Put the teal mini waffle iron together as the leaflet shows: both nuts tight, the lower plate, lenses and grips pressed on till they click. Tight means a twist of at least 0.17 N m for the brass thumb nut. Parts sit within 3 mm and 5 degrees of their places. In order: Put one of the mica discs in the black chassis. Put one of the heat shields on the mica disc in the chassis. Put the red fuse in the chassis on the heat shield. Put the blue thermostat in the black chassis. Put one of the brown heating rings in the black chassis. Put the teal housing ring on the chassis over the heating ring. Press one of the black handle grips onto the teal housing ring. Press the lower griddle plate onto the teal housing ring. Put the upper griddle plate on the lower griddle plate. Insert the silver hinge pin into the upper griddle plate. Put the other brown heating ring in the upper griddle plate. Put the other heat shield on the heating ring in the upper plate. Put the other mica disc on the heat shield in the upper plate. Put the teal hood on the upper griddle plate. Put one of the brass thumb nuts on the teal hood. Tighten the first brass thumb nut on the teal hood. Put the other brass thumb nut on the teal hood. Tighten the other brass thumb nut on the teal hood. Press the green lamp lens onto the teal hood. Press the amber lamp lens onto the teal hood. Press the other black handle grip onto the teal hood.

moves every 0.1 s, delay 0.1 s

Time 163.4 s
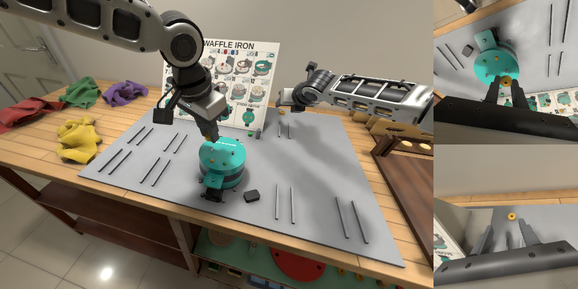C542 R567582400502564577600501497054e596534294 L496565332518597518430500572024e426486291 E501542

R508514520
R503510512502500500500
R500505505
hold
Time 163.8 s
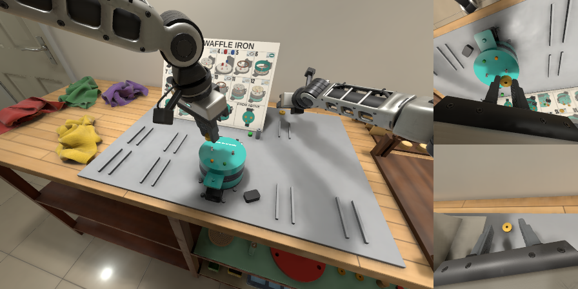C542 R569586406502562579600500498054e592537296 L496565332518597518431500572024e426486291 E501542

hold
R499501500
R499501500500500500486
R500503501 L500503501
R500505502 L501508502
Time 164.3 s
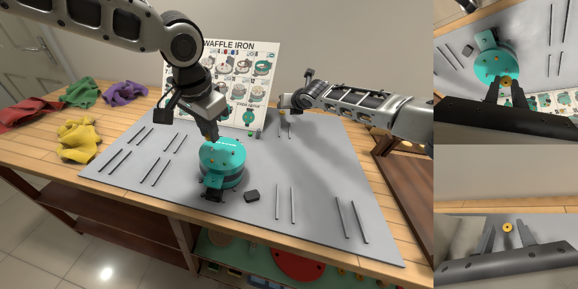C542 R569586406502561579600500497040e591537296 L496566332518597518431500572024e426487291 E501542

R500510504 L503513502
R500514506500499500500 L503516502
R499515506 L502515502
R499514505 L501512501
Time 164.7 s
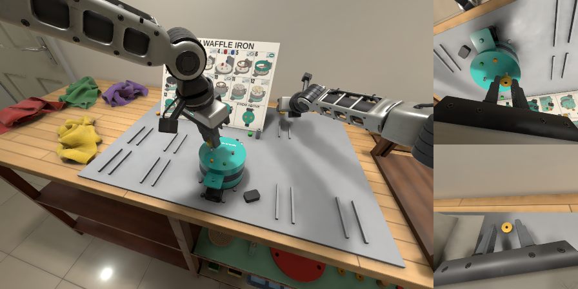C542 R569591408501562579600500498040e589540297 L497571333518597518431500572024e428489293 E501542

R499509504 L500508500
R500506502 L499506499
R500503501 L500504500
hold
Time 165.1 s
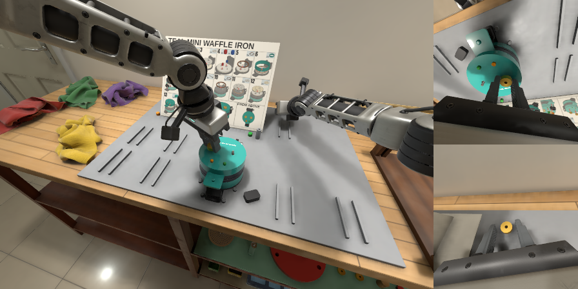C542 R569595410501562579600500498040e586542298 L497574333518597518430500572024e428490294 E501542

hold
L500500500
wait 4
L500500500500500500510
L500500500500500500508
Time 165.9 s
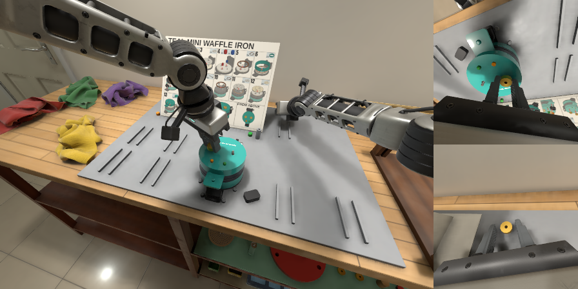C542 R569595410501561579600500498040e585543299 L497574333518597518430500572024e428490294 E501542

hold
hold
L500500501499500501500
L500501500496500504500
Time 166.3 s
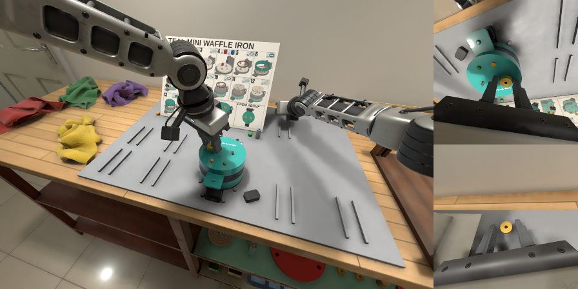C542 R569595410501561579600500498040e585543299 L497574333518597518430500572032e429490295 E501542

L500501499493500507500
L499501499490500511500
L499502499490500511500
L500502499492500508500
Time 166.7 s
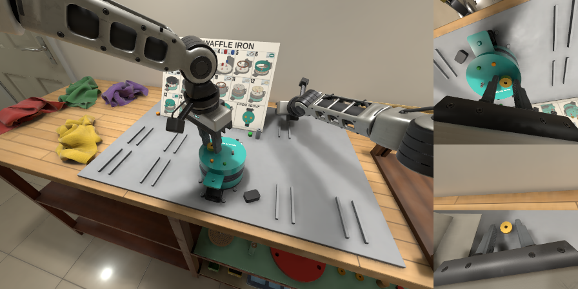C542 R569595410501561579600500498040e585543299 L497575333506600506430500572032e436493298 E501542

L499502499495500505500
hold
L500500500499500501500
hold
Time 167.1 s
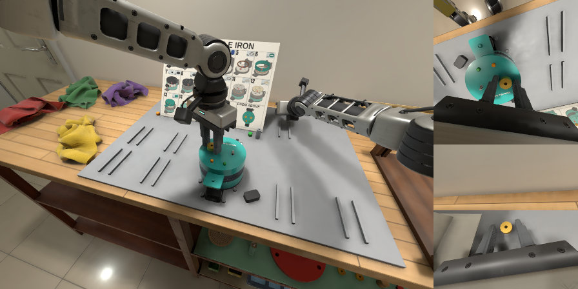C542 R569595410501561579600500498040e585543299 L497575332500600500431500572032e438495299 E501542

hold
L500500500500488500500
L500500500500474500500
L500500500501459500500
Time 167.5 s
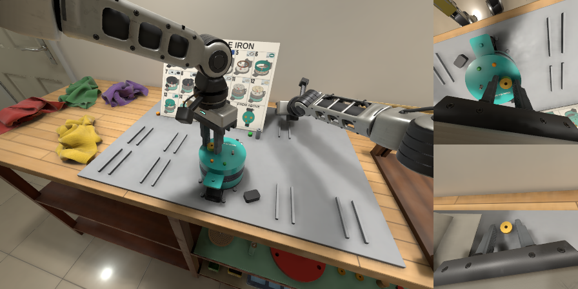C542 R569595410501561579600500498040e585543299 L497575332500600500426500567032e439495299 E501542

L500500500501448500500e500498499
L500500500500443500500
L500501500500441500500e499502501
L500499500500441500500
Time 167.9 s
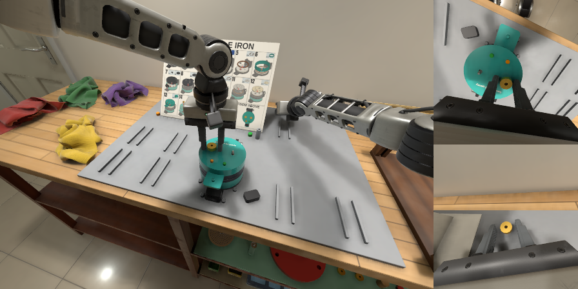C542 R569595410501561579600500498040e585543299 L497576332500600500400500492032e440493298 E501542

L500500500500441500500e499500500
L500500500500441500500e499501501
L500501500500441500500
L500500500500442500500
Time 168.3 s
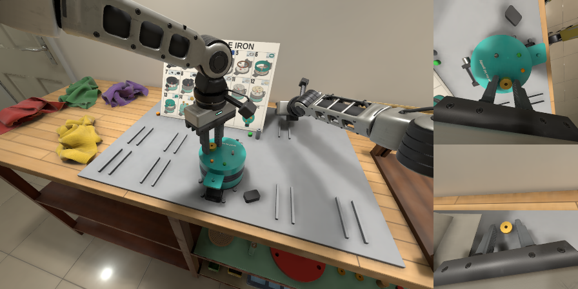C542 R569595410501561579600500498040e585543299 L497576332500600500443500418032e440493298 E501542

L500499500501446500500
L500499500500465500500
L500500500500487500500
hold
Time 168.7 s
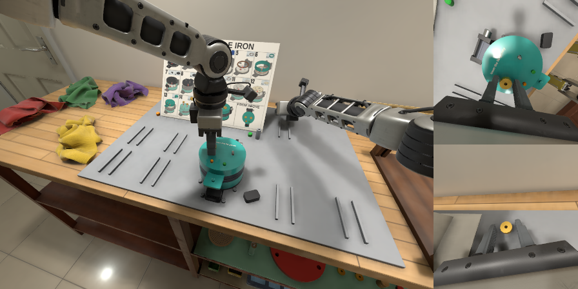C542 R569595410501561579600500498040e585543299 L497575332500600500501500400032e442490296 E501542

hold
L500500500500513500488
L500500500500527500500
L500500500500542500500e493509504
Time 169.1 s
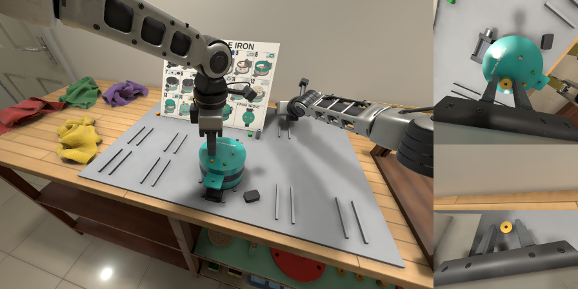C542 R569595410501561579600500498040e585543299 L497576332500600500496500400027e442491297 E501542

L500500500500553500500
L500500500500558500500e491512506
L500500501500560500500
L500500501500560500500e492513506
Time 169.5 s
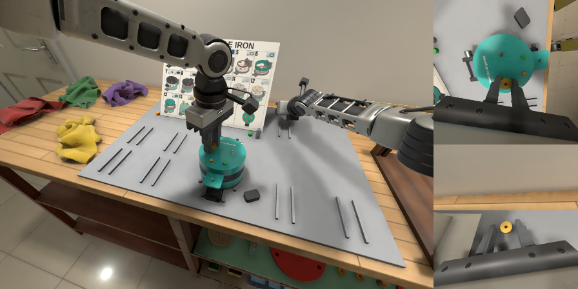C542 R569595410501561579600500498040e585542299 L497575332500600500423500436023e437497300 E501542

L500500501500559500500
L501500501500560500500e494511504
L501500501500560500500
L501500501500560500500e496511504
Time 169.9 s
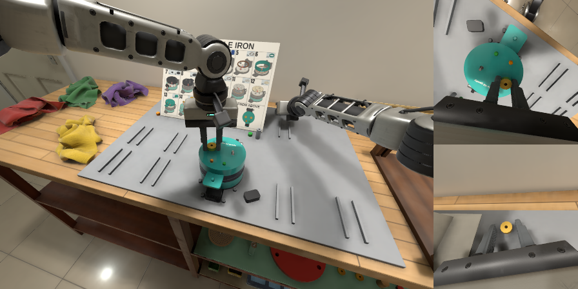C542 R569595410501561579600500498040e586543299 L497575332500600500402500520023e434502302 E501542

L501500501500559500500
L501500501500559500500e497509503
L501500501500560500500
L501500500500560500500e497510503
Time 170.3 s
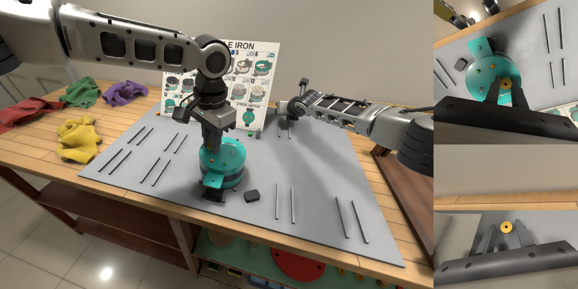C542 R569595410501561579600500498040e586543299 L497576332500600500453500588023e432507303 E501542

L501500500500560500500
L501500500500560500500e499507502
L501500500500560500500
L501500500500560500500e499507502
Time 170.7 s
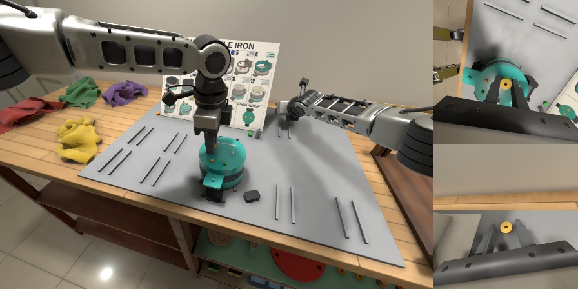C542 R569595410501561579600500498040e585543299 L497576332500600500529500596023e431510304 E501542

L501500500499560500500
L501500500500560500500e500507502
L501500500500559500500
L500500500500559500500e499506501
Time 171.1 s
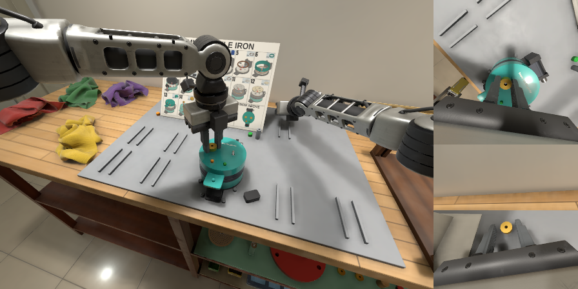C542 R569595410501561579600500498040e585543299 L497576332500600500593500538023e431513305 E501542

L500500500500560500500
L500500500499560500500e499506501
L500500500499556500500
L500500500500535500500
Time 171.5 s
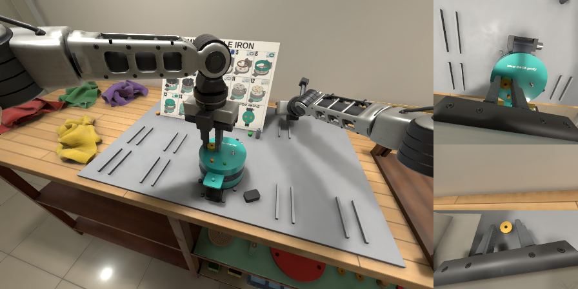C542 R569595410501562579600500498040e585542299 L497575332500600500588500453023e430516305 E501542

L500500500500513500500
hold
hold
L499500500500488500510
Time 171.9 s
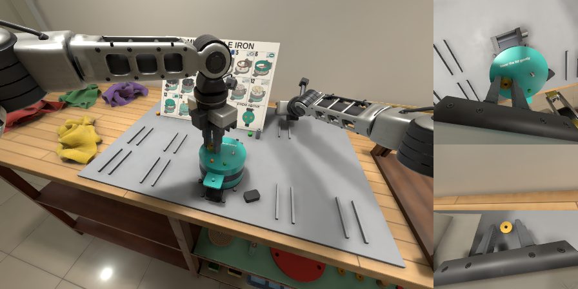C542 R569595410501561579600500498040e585543299 L497576332500600500569500428023e430517306 E501542

L499500500500474500500e500495499
L500500500500459500500
L501500499500448500500
L500500500500443500500e501493499
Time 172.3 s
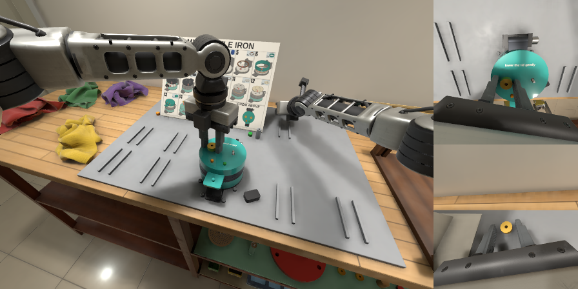C542 R569595410501561579600500498040e585542299 L497576332500600500594500465033e430516305 E501542

L499500500500442500500
L500500500500442500500e501491498
L500500500500442501500
L501499500500441501500
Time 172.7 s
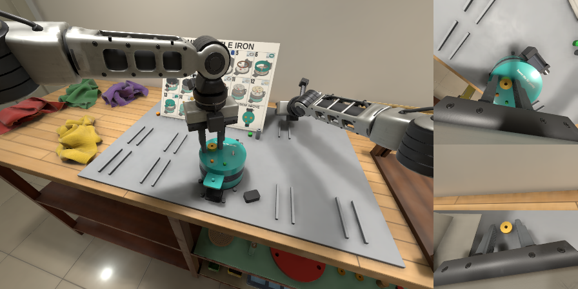C542 R569595410501561579600500498040e585543299 L497576332500600500588500548033e431512305 E501542

L500500500500441500500e502492498
L500500500500442500500
L500500500500442500500
L500500500500442500500e503491498
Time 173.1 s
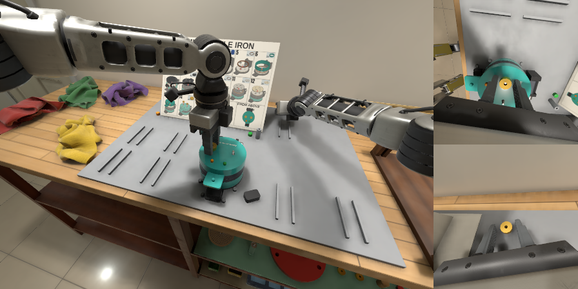C542 R569595410501561579600500498040e585542299 L497576332500600500530500595033e431510304 E501542

L500500500500442500500
L500500500500442500500e504489497
L500500500500442500500
L500500500500441500500
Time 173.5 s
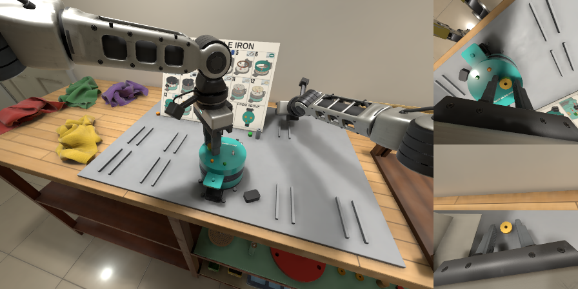C542 R569595410501561579600500498040e585543299 L497576332500600500447500585033e433506303 E501542

L500500500500441500500e505489497
L500500500500442500500
L500499500500442500500e507488496
L499500500500442500500
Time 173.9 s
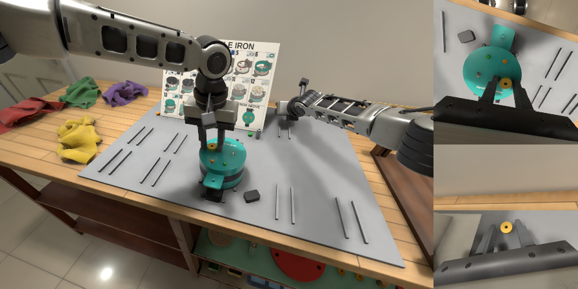C542 R569595410501561579600500498040e585543299 L497576332500600500400500504033e435500301 E501542

L500500500500442500500e507488495
L500500499500442500500
L500500500500442500500e509487494
L500500500500442500500
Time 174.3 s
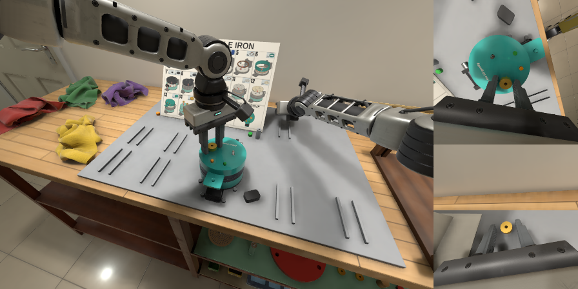C542 R569595410501561579600500498040e585543299 L497576332500600500433500426033e438495299 E501542

L501499500500446500500
L500500500500466500500
L500500500500487500500
hold
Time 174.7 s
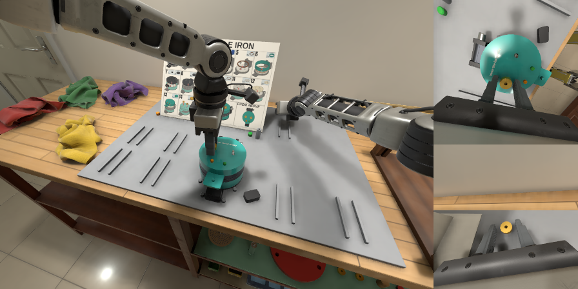C542 R569595410501561579600500498040e585542299 L497576332500600500489500401033e440492297 E501542

L500500500
L500500500500503500487
L500500500500512500500e500500500
L500500500500525500500
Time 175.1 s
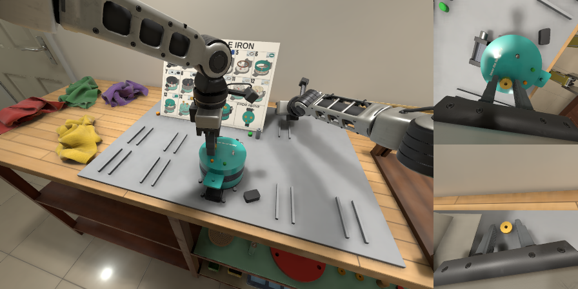C542 R569595410501561579600500498040e585542299 L497576332500600500486500401024e440492297 E501542

L500500500500541500500
L500500500500552500500e491512506
L500500500500557500500
L500500500500558500500e493511505
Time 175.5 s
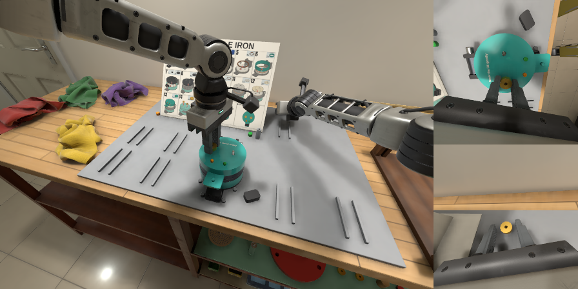C542 R569595410501561579600500498040e585542298 L497576332500600500438500422024e438495299 E501542

L500500500500558500500
L500500500500559500500e494511504
L500500500499559500500
L500500500500558500500e495511504
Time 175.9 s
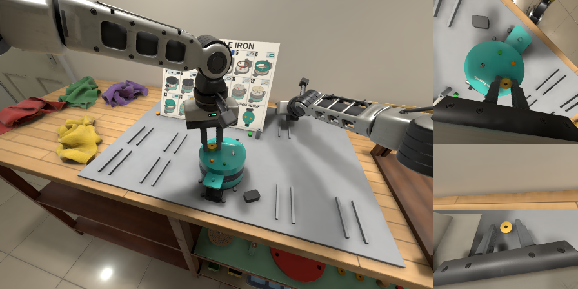C542 R569595410501562579600500498040e585543299 L497576332500600500400500497024e435500301 E501542

L500500500500558500500
L500500500500559500500e496509503
L500500500500559500500
L500500500500559500500e497509503
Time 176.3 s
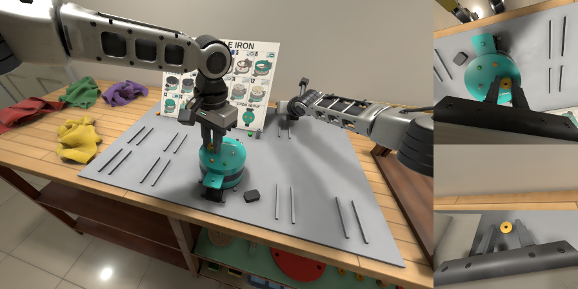C542 R569595410501561579600500498040e585543299 L497576332500600500442500581024e432506303 E501542

L500500500500558500500
L500500500500558500500e498508502
L500500500500559500500
L500500500500559500500e499507502
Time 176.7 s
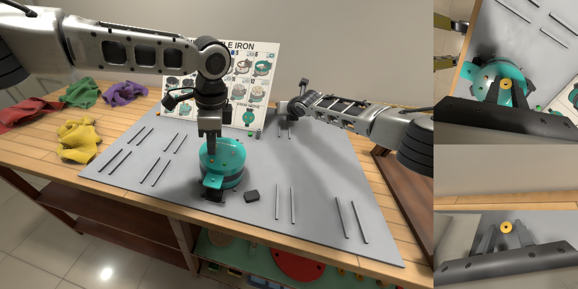C542 R569595410501561579600500498040e585543299 L497576332500600500514500599024e431509304 E501542

L500500500500559500500
L500500500500558500500
L500500500500558500500e499505501
L500500500500559500500
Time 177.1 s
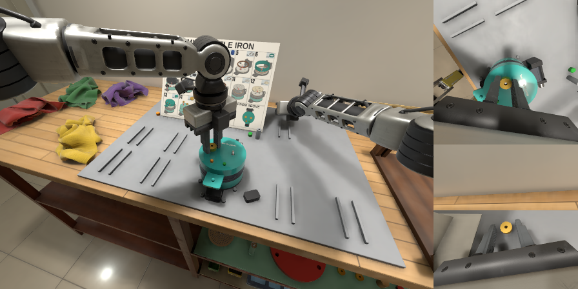C542 R569595410501561579600500498040e585543299 L497576332500600500590500544024e430513305 E501542

L500500500500559500500
L500500500500558500500e499506501
L500500500500558500500
L500500500500555500500
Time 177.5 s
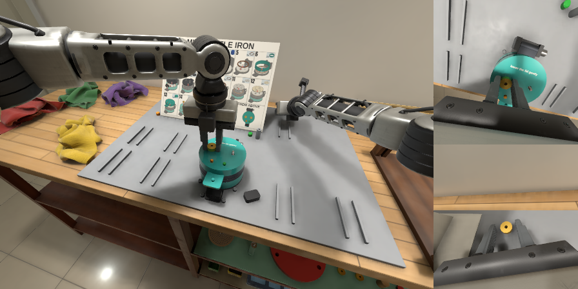C542 R569595410501561579600500498040e585543299 L497576332500600500592500460024e430516305 E501542

L500500500500535500500e501503501
L500500500500513500500
hold
hold
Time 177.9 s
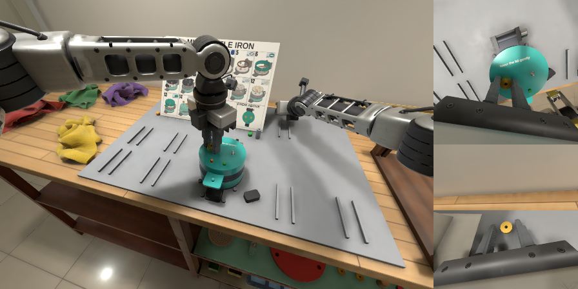C542 R569595410501561579600500498040e585543299 L497576332500600500567500426024e430517305 E501542

L500500500500488500510
L500500500500473500509
L500500500500458500500e501494499
L500500500500447500500
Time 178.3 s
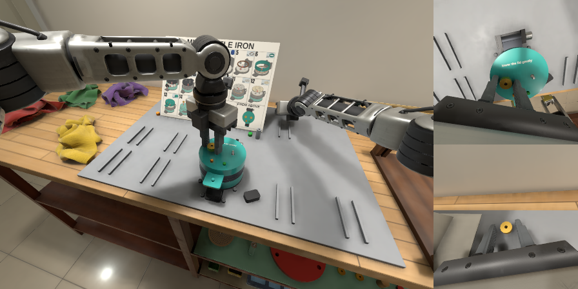C542 R569595410501561579600500498040e585543299 L497576332500600500584500446033e430516305 E501542

L501500500500443500500e502493499
L500500500500441500500
L500500500500441500500e502493499
L500500500500441500500
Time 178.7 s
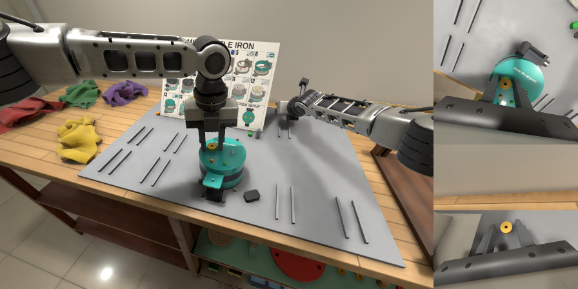C542 R569595410501561579600500498040e585543299 L497576332500600500596500528033e430513305 E501542

L500500500500441500500e501492498
L500500499499441500500
L500500500499441500500e503491498
L500500500500441500500
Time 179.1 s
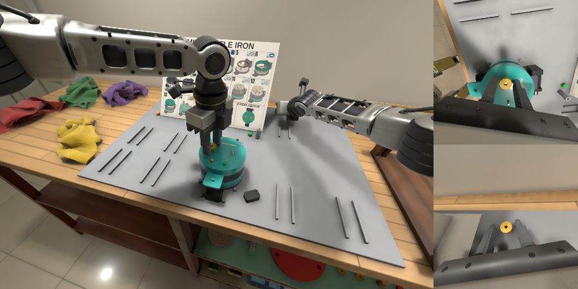C542 R569595410501561579600500498040e585543299 L497576332500600500550500587033e431511304 E501542

L500500500500441501500
L500500500500441500500e504491498
L500500500500441500500
L500500500500441500500e504489497
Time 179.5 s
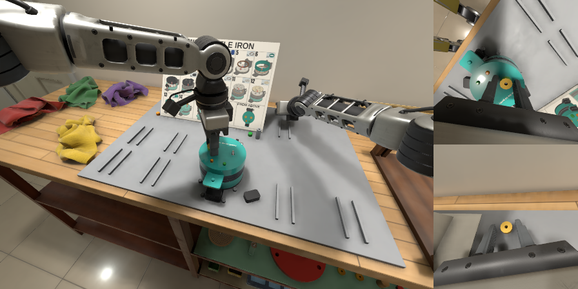C542 R569595410501561579600500498040e585543299 L497576332500600500465500594033e432507303 E501542

L500500500500441500500
L500499500500441500500e504489496
L500500500500441500500
L500500500500441500500e506488496
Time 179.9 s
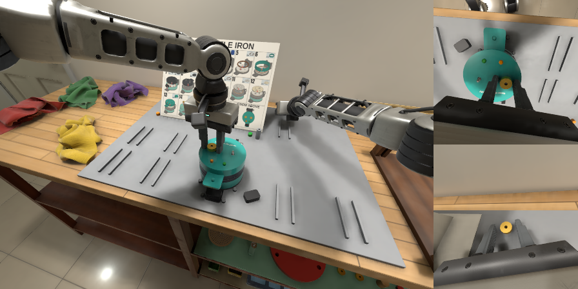C542 R569595410501562579600500498040e585543299 L497576332500600500403500523033e434502302 E501542

L500500500500441500500
L500500500500441500500e507487495
L500500500500441500500
L500499500500441500500e508487494
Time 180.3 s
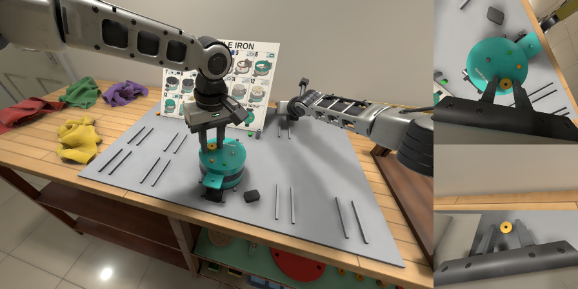C542 R569595410501561579600500498040e585543299 L497576332500600500420500439033e437497300 E501542

L500500500500441500500
L500500500500445500500e509487493
L500500500500465500500
L500500500500487500500
